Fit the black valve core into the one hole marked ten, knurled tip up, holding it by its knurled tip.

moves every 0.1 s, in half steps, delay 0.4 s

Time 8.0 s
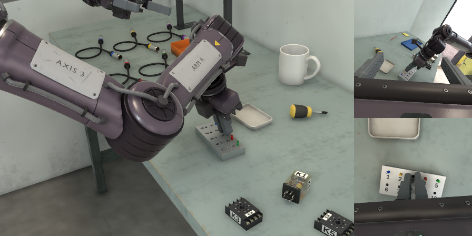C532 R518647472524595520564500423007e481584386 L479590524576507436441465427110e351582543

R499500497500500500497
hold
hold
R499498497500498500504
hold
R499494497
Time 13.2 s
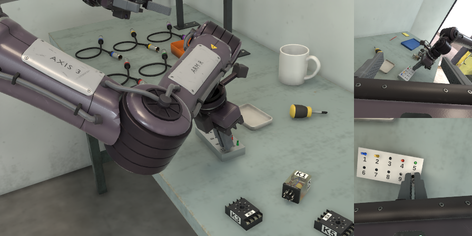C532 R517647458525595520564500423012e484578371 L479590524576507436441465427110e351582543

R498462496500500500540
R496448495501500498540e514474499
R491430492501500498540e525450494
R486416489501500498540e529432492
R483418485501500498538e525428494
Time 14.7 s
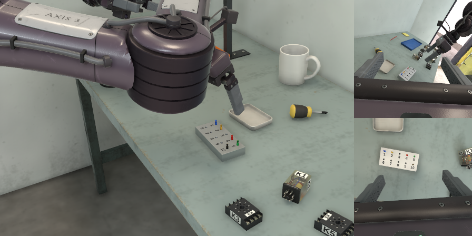C532 R512617454527594521564498423110e492554367 L479590523576507436441465427110e351582543

hold
hold
hold
hold
hold
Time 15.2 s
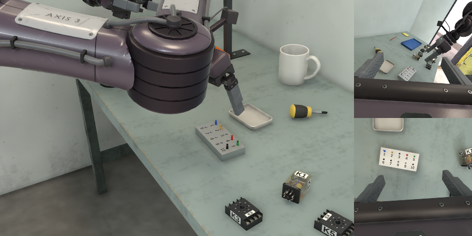C532 R512617454527594521564498423110e492554367 L479590523576507436441465427110e351582543

hold
hold
hold
hold
hold
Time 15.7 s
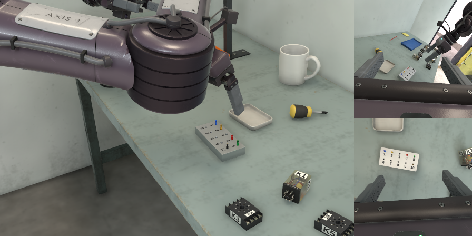C532 R512617454527594521564498423110e492554367 L479590523576507436441465427110e351582543

done
